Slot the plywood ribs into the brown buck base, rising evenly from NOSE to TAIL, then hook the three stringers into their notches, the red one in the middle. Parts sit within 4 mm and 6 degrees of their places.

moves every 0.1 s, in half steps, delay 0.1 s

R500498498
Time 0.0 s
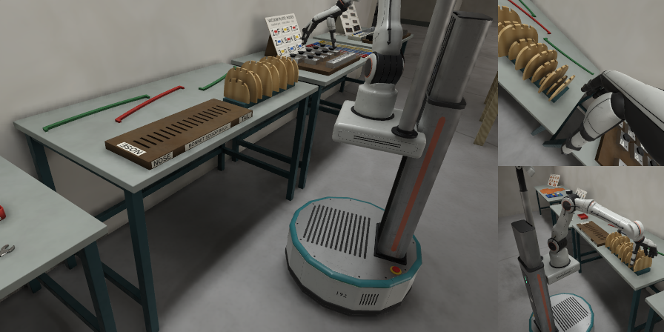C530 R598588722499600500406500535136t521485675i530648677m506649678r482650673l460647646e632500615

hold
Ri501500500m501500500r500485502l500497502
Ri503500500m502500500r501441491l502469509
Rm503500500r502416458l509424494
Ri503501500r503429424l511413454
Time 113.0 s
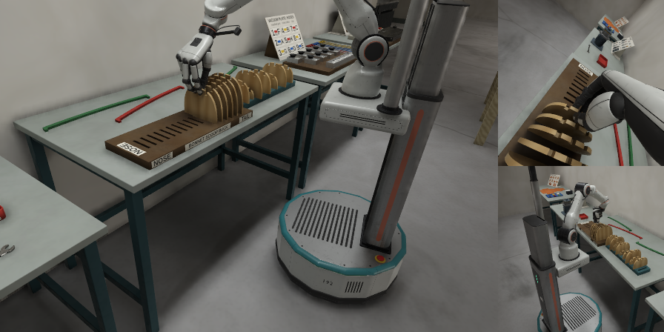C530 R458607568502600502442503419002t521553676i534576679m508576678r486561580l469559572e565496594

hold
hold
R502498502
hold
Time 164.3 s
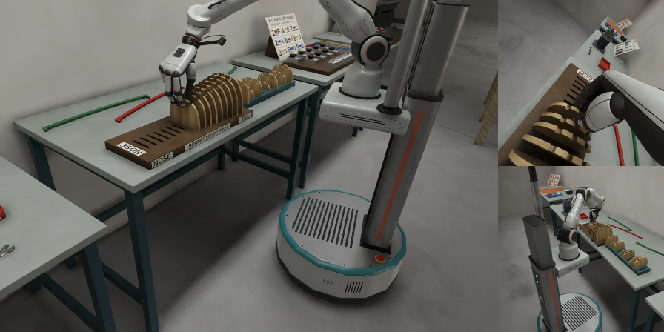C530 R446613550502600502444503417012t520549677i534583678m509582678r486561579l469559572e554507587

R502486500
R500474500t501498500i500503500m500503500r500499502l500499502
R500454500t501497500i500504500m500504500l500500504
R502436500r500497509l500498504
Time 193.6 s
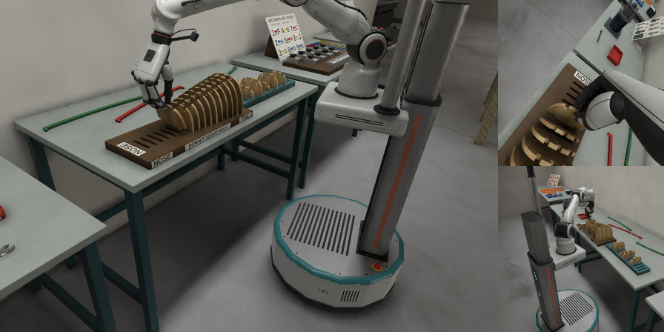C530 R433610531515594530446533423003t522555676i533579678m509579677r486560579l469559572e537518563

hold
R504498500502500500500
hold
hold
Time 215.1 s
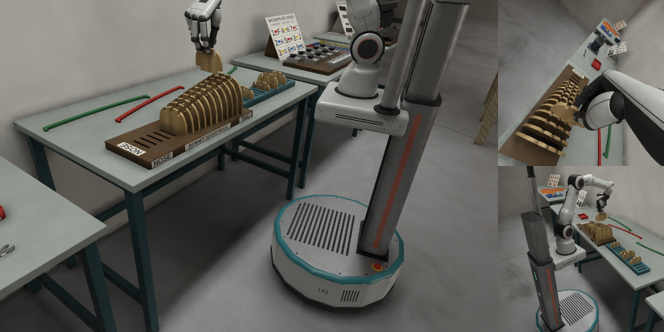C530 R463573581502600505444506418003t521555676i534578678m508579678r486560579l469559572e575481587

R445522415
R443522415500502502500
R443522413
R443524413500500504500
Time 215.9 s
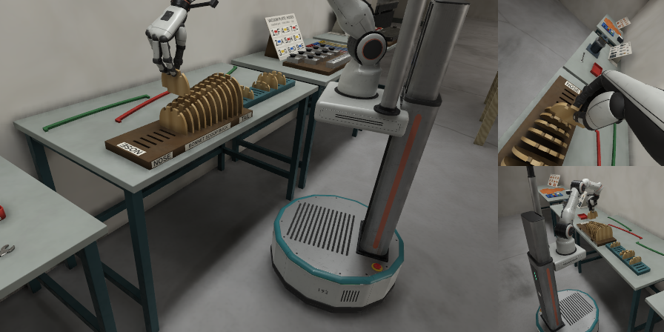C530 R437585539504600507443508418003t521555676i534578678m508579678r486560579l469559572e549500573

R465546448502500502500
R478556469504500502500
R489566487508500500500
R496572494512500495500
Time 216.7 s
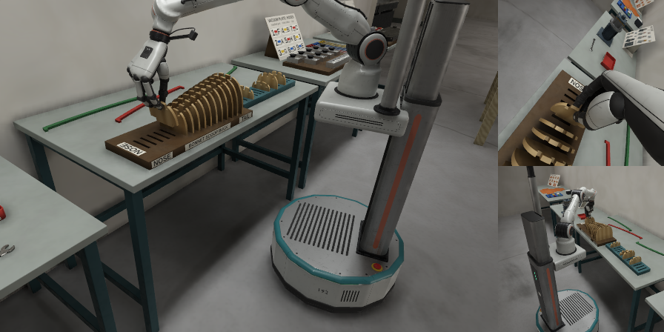C530 R430608526511597523444525421003t521555676i534578678m508579678r486560579l469559572e536519563

R498520494518500493500
R500514496512500495500
R502506500506500500500
hold
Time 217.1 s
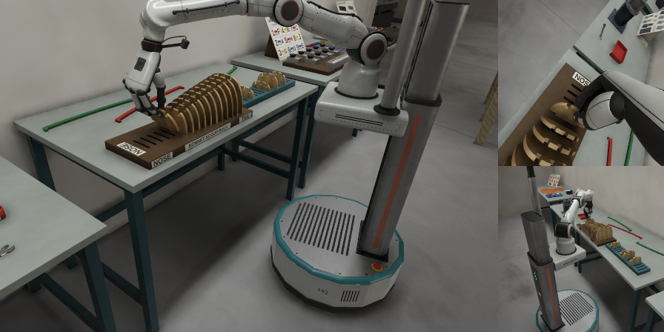C530 R429613525517592535446538425003t521555676i534578678m508579678r486560579l469559572e531533558

R504496500
R504498500500500500500
hold
hold
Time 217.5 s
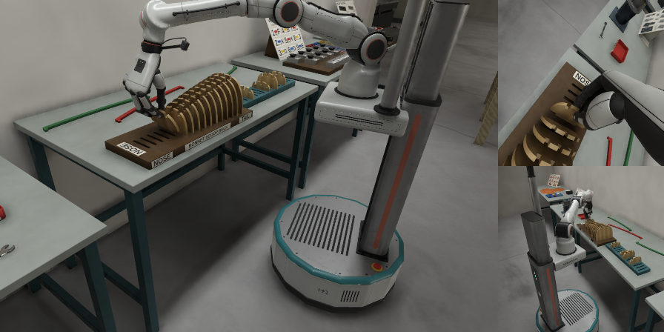C530 R429614525517592536446539426003t521555676i534578678m508579678r486560579l469559572e532533557

hold
hold
R504496504i498492497r500501500
hold
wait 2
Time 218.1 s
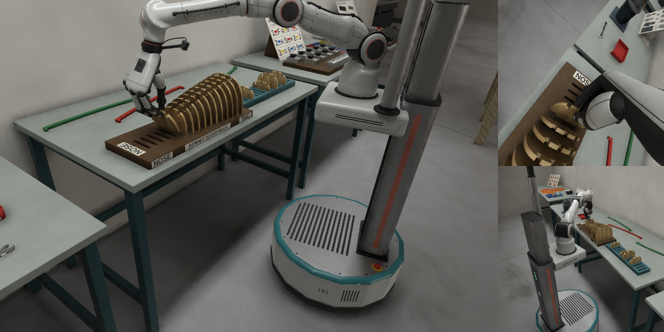C530 R429614525517592536446539426003t521555676i534578678m508579678r486561579l469559572e532532558

R504498502
R506504504
R508506506500502502500
R508506504
R504504502
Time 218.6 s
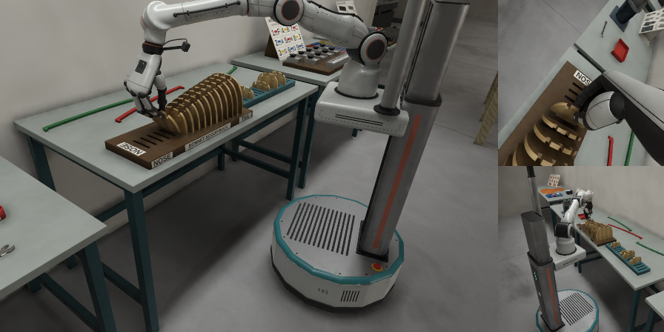C530 R429615526517592536445539426003t521555676i534578678m508579678r486561579l469559572e532530558

R502504500
R504506502
R504504502
R502504502
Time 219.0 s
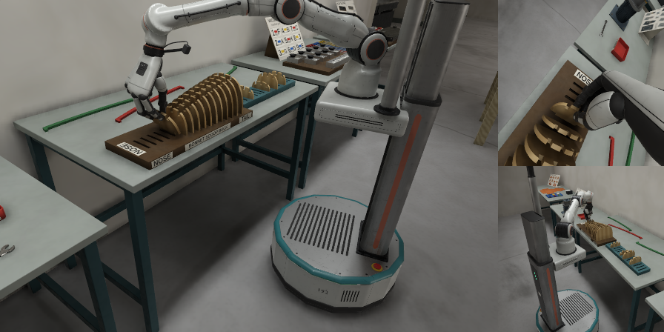C530 R430617526516592536445539426003t521555676i534578678m508579678r486561579l469559572e533530558

R502504500
R502496502
R504496502
hold
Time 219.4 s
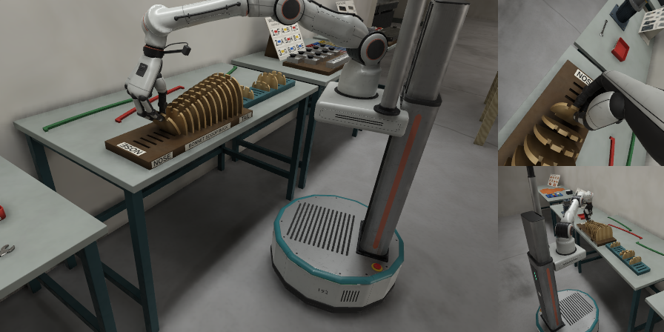C530 R429617526516592536445539426002t521555676i534578678m508579678r486561579l469559572e532531558

hold
hold
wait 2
R504496502496500502500
R504496502492498504500
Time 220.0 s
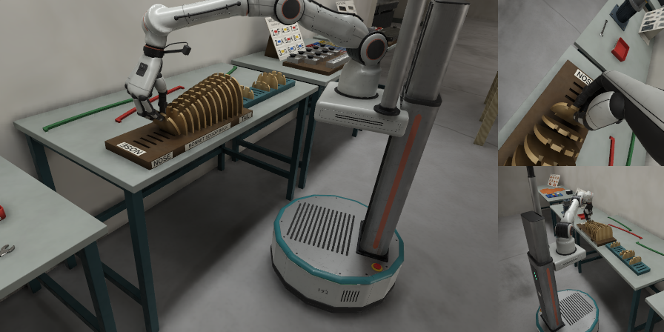C530 R430617526516592535445538426002t521555676i534578678m508579678r486561579l469559572e532530558

R506494504488498509500
R508494506483500513500
R510494507483500513500
R513496511487500511500
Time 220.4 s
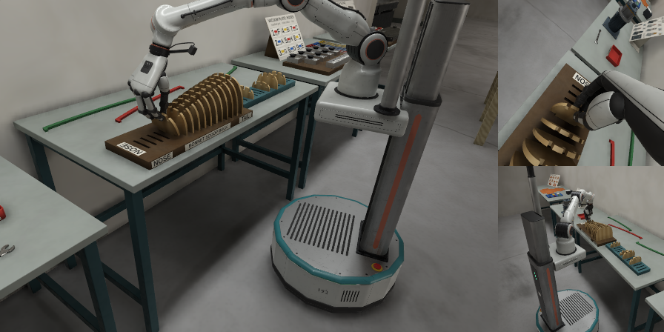C530 R430617526508596525443525422002t521555676i534578678m508579678r486561579l469559572e537518562

R515498509486500509500
R515498509486500509500
R513498511486500507500
R513500511486500503500
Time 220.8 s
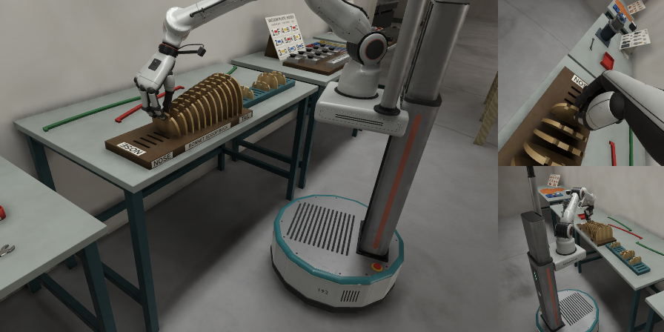C530 R432617528502599516442514420002t520555676i534578678m508579678r486561579l469559572e541511566

R511502511486500503500
R509504514488500501500
R505506514488498499500
R503506512488498499500
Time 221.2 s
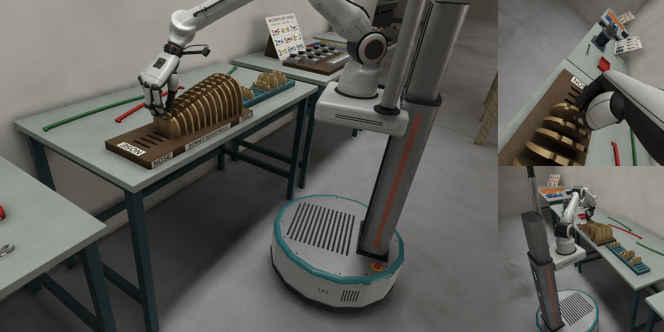C530 R433617530501600508442507419002t520555676i534578678m508579678r486561579l469559572e542509569

R503506512492500498500
R503504510494500498500
R502504508
R502504506
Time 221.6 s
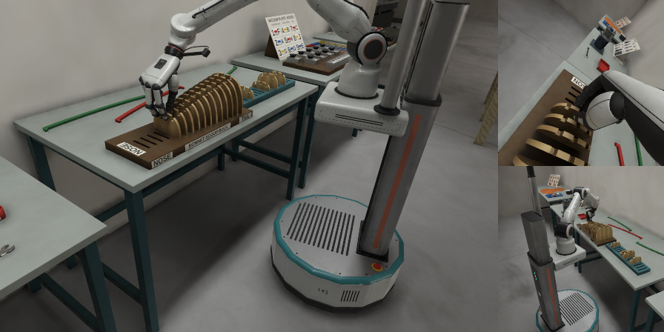C530 R433619532501600502442503418002t521555676i534578678m508579678r486561579l469559572e541510571

R502502502
hold
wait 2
Rt501507498i499496499m500497499
Rt499500500i500499500m500499500
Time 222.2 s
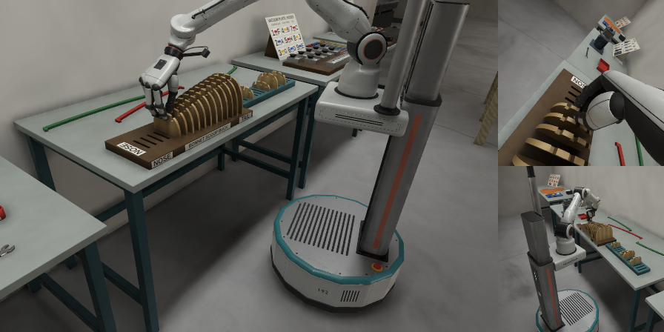C530 R433619532501600502442502418002t520555676i534578678m508579678r486561579l469559572e540510572

Rt500499500i500501500m500501500
Rt500499500i500502500m500502500
Rt501499500i500503500m500503500
Rt501498500i500503500m500503500
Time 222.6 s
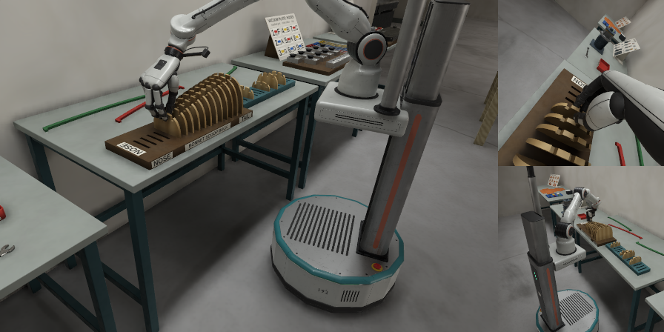C530 R433620532502600502442503418007t520552677i534580678m508580678r486561579l469559572e540511572

hold
R502498502500500500500
hold
hold
R502496500
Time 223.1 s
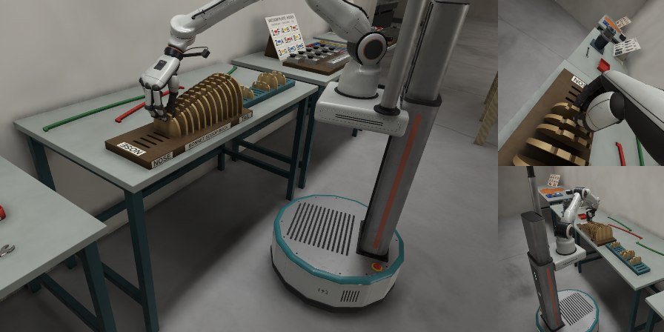C530 R433620532502600502442503418011t521551677i534582678m508583678r486561579l469559572e540511572

R502494500
R502490500
R502484500r500498503l501498503
R502470500t500496500i500504500m500503500r500496505l501496504
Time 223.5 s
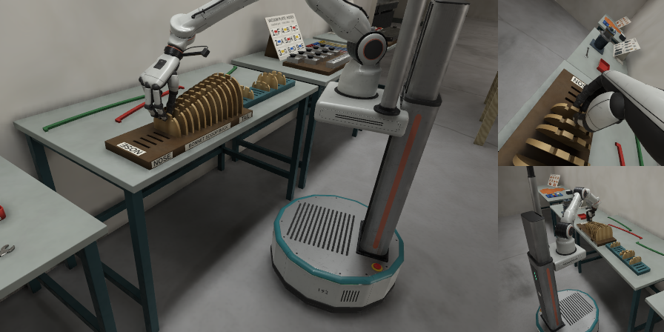C530 R433619532502600502442503418011t521550677i534582678m508583678r486561579l469559572e540510572

R502452500r500497509l500499506
R502436502m500503500r500499506l500499504
R502426502t501499500r500500504l501499508
R502420502r500500503l501499506
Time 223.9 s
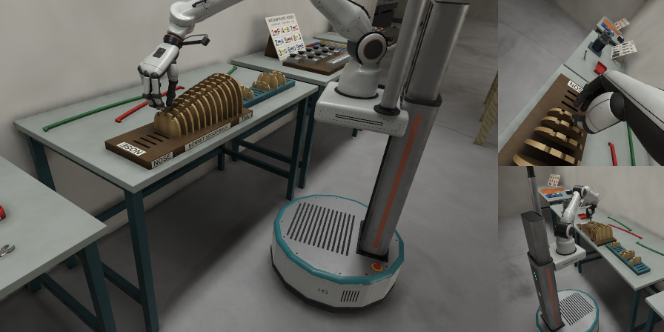C530 R433606532501600502442502418018t521547677i534586678m508586678r486557588l469556579e544506572

R504422502r500500503l501500505
R504430502r500500503
R502442502r500500503
R502460500
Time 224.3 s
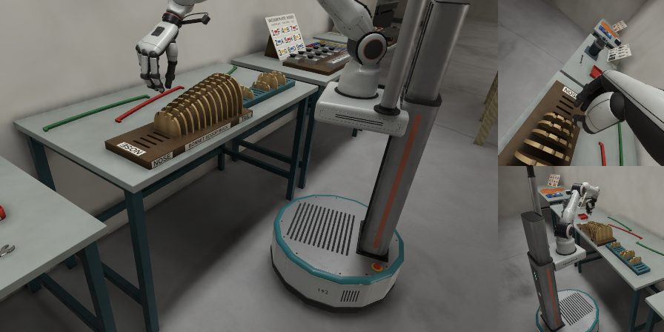C530 R433592532501600502442502418018t521547677i534586678m508586678r486557592l470556584e547502572

R502480500
hold
R502498502
hold
B501504500
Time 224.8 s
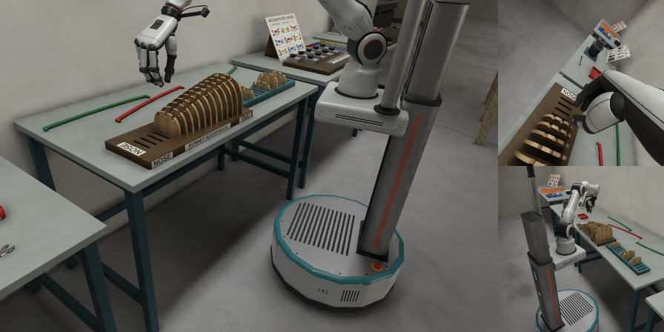C530 R433588532502600502442503418018t521547677i534586678m508586678r486557593l470556584e547502572

B504516500
B507531500
B510543500
B511549500
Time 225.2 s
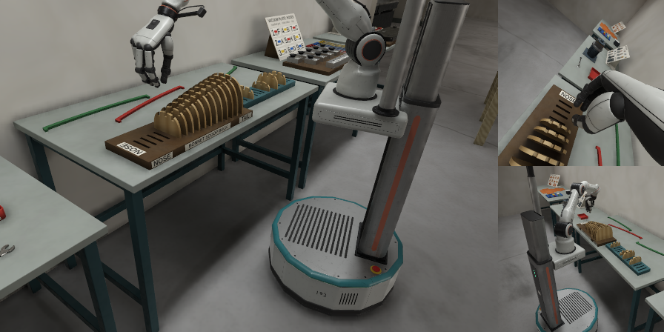C530 R429588526501600502442502418018t521547677i534586678m508586678r486557593l470556584e543502566

B511547500
B509538500
R506494506500500500500 B506525500
hold
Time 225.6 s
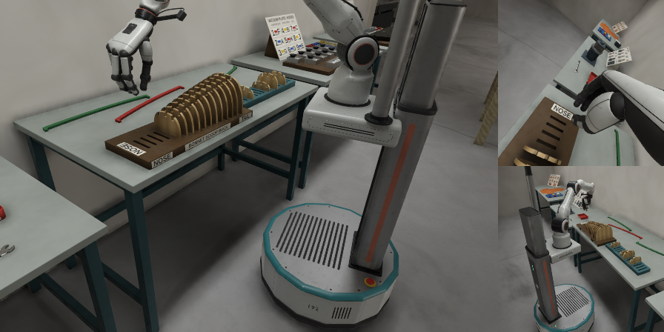C530 R417589508502600502443503418018t521547677i534586678m508586678r486557593l470556584e532502550

hold
hold
hold
R500502496
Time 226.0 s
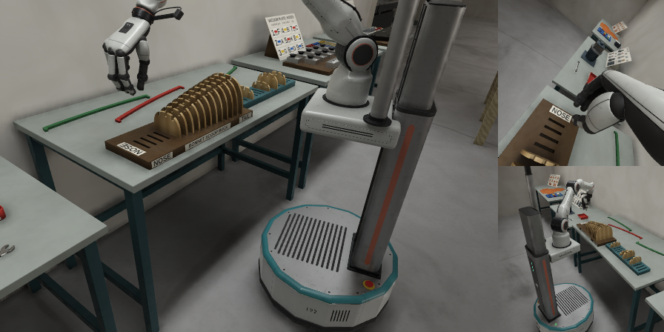C530 R417588508502600502442503418018t521547677i534586678m508586678r486557593l470556584e531501548

hold
hold
R515496519
R528496539
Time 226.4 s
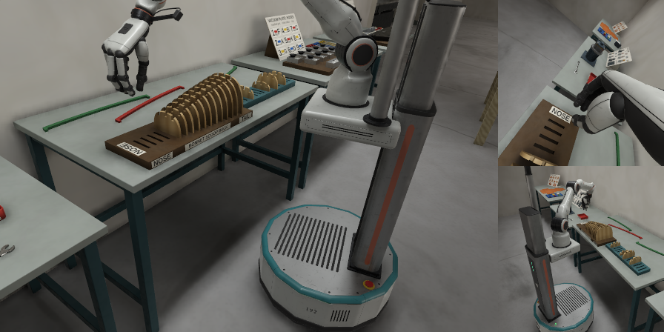C530 R416588507502600502442503418018t521547677i534586678m508586678r486557593l470556584e531502548

R539496558
R548500569
R556500579
R561500587
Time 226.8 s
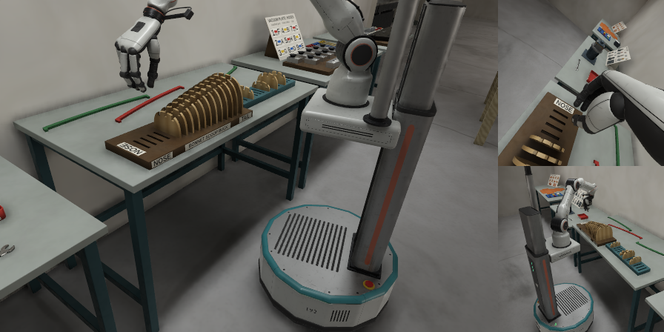C530 R424588519501600502442502418018t521547677i534586678m508586678r486557593l470556584e537495552

R561500589
R563500591500498498500
R563500593
R563500593
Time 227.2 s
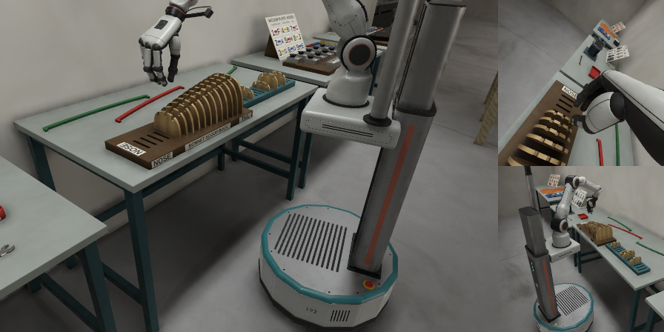C530 R438589540500600502443502418018t521547677i534586678m508586678r486557593l470556584e550486561

R561502591500500498500
R561502591
R561500591
R561500591
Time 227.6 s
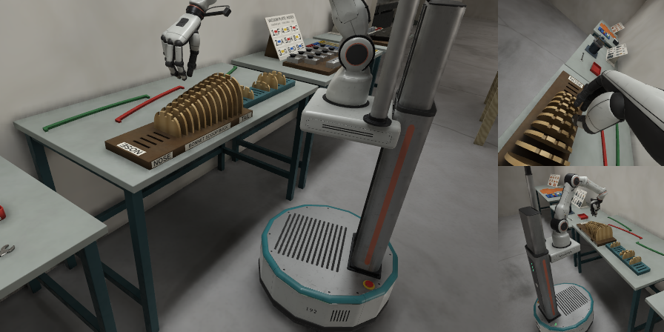C530 R449589558500600501442501418018t521547677i534586678m508586678r486557593l470556584e556483565

R563500593
R563500593
R563502593
R563502591502498498500
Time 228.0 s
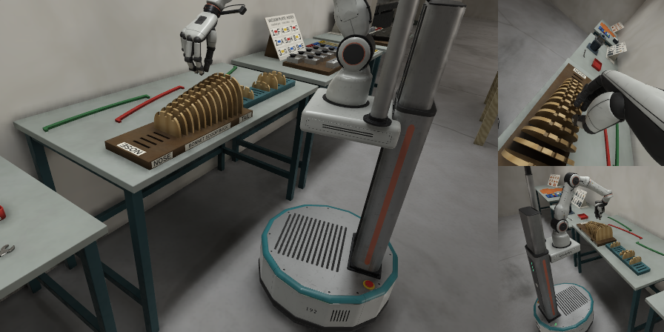C530 R462590578500600501442501418018t521547677i534586678m508586678r486557593l470556584e562480570

R563502591
R561502591
R561504591
R561506593500500498500
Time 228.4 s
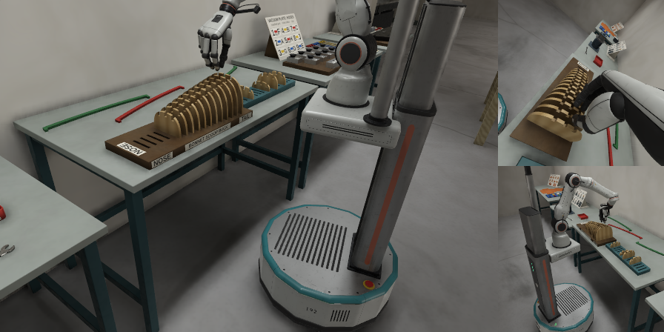C530 R477590601499600501443501418018t521547677i534586678m508586678r486557593l470556584e567480577

R561510591
R561514589
R561518591
R559520591
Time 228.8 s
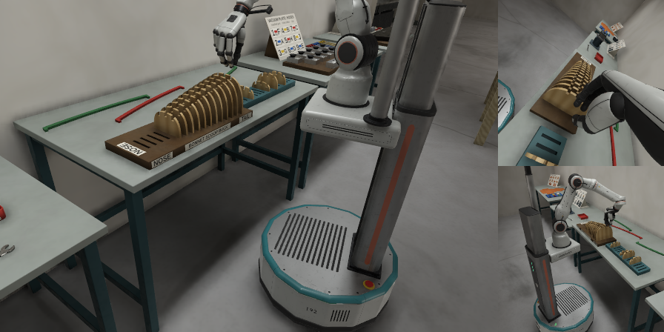C530 R488593618499600500443500418018t521547677i534586678m508586678r486557593l470556584e569482583

R559522589
R559520589502498498500
R561520587
R561520587
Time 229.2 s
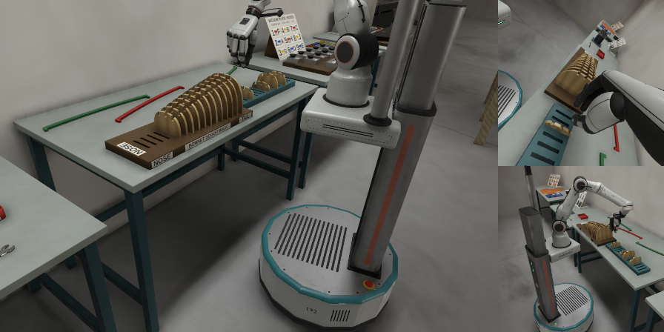C530 R501597638499600500443500418018t521547677i534586678m508586678r486557593l470556584e569486593

R561522589
R559520589
R561522591
R559522589
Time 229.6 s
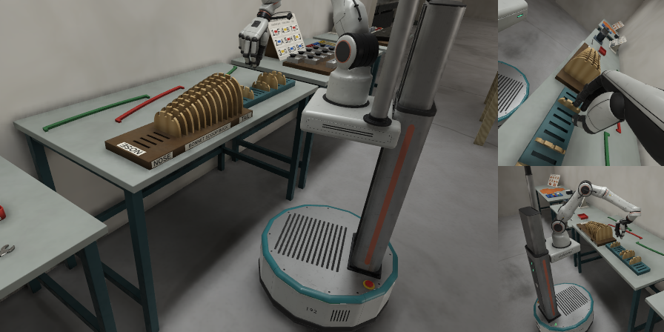C530 R514602658499600500443500418018t521547677i534586678m508586678r486557593l470556584e571493605

R557522585502500500500
R554524579
R548528567
R537532554
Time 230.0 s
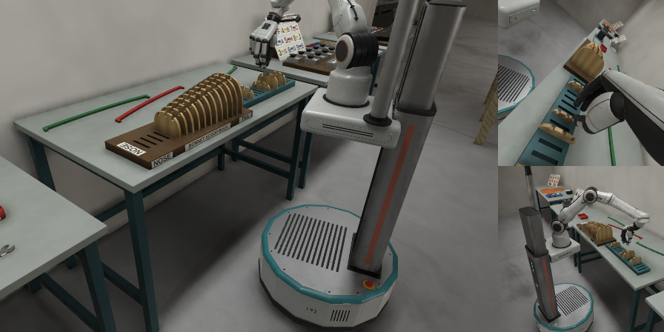C530 R526607677498600500443499418018t521547677i534586678m508586678r486557593l470556584e574502618

R520530531
R507526512
R502516502
hold
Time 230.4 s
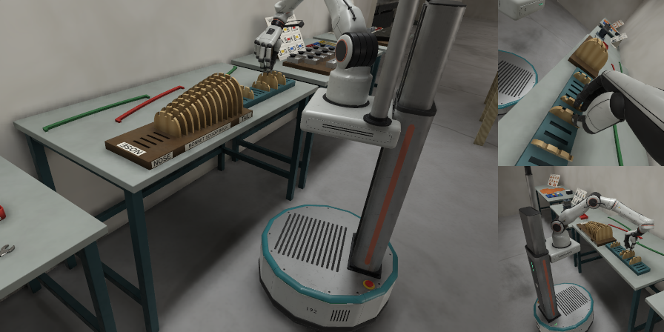C530 R531614685499600500443499418018t521547677i534586678m508586678r486557593l470556584e575510624

hold
R500498498500500500500
hold
hold
